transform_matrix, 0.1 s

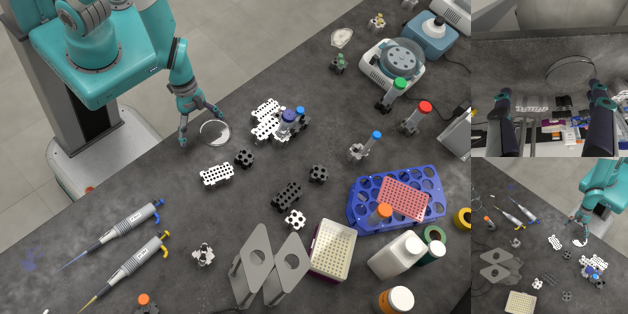R 427 66 44, 44 5 -89, -2 100 4, 106, tips 0 -63 122, 10 62 123, -10 62 123. Camera 837 -358 1012, -27 40 -88, 68 72 12
matrix: -0.896 -0.022 0.444 0.427 0.000 0.999 0.049 0.066 -0.445 0.044 -0.895 0.044; gripper: 0.106; thumb: 0.000 -0.063 0.122; index: 0.010 0.062 0.123; middle: -0.010 0.062 0.123

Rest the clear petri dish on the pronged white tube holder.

matrix: -0.896 -0.022 0.444 0.436 0.000 0.999 0.049 0.090 -0.445 0.044 -0.895 0.044
